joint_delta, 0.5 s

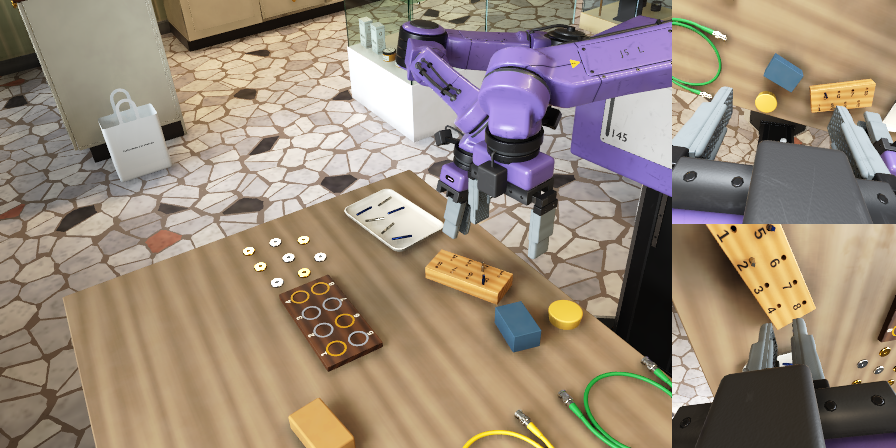R joints 104 40 85 111 53 109 124, 485 -117 96, 21 -7 -98, 98 4 21, 18. L joints 140 1 36 62 9 -103 63, 568 68 236, 0 0 -100, 0 -100 0, 94. Torso joints 623. Camera 1116 541 778, -41 -70 -59, -81 57 -10

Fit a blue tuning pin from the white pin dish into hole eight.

R589495376577385521370503
